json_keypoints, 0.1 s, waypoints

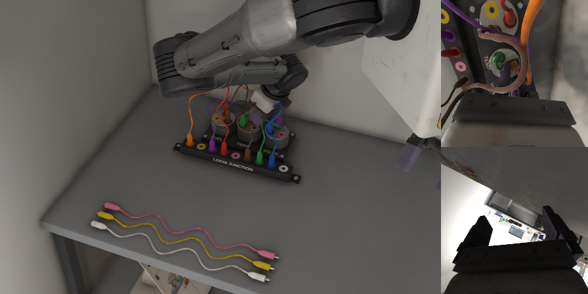R 126 -67 983, -36 61 -71, -31 -79 -52, 94. L 487 147 908, 31 22 -93, 59 -81 0, 17. Base. Camera -582 568 1827, 71 -22 -66, -29 -96 0
{"right": {"points": [169.0, -140.5, 1068.4, 144.0, -22.2, 1013.4, 108.5, -112.5, 953.5]}, "left": {"points": [450.4, 120.2, 1019.5, 498.0, 131.9, 908.4, 476.4, 161.5, 908.3]}, "base": [0.0, 0.0, 0.000]}

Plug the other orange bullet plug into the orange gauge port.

{"right": {"points": [168.3, -140.0, 1069.5, 143.5, -21.9, 1014.0, 108.3, -112.4, 954.2]}, "left": {"points": [444.0, 117.4, 1034.5, 491.1, 128.9, 923.3, 469.3, 158.8, 923.2]}, "base": [0.1, 0.1, 0.000]}
